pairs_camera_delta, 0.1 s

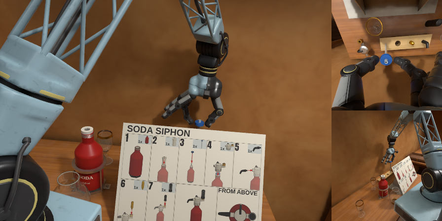R 123 35 943, -9 89 44, -98 -15 10, 39, tips 0 -33 176, 30 125 157, 0 30 178, -30 125 157. Camera 632, 7 -90 -43

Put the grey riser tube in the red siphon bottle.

position x=+0 y=+2 z=+1 rotation rx=+0.1 ry=+0.0 rz=-0.1 grip=-9 thumb thumb_x=+0 thumb_y=+5 thumb_z=+0 index index_x=+0 index_y=+0 index_z=+0 middle middle_x=+0 middle_y=-6 middle_z=+0 ring ring_x=+0 ring_y=+0 ring_z=+1
